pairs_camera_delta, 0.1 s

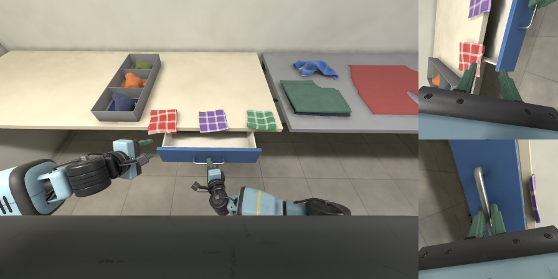R -1 107 717, -21 -59 78, 0 -79 -61, 12. L -212 32 538, 27 -23 93, -1 97 25, 42. Base. Head 0 54. Camera 1352, 0 -59 -81

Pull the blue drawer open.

R: position x=+1 y=+8 z=-7 rotation rx=+0.1 ry=-0.1 rz=+0.1 grip=-12 | L: position x=+0 y=+0 z=-1 rotation rx=+0.1 ry=+0.0 rz=+0.0 | base forward=+0 left=+0 turn_left=+0.0
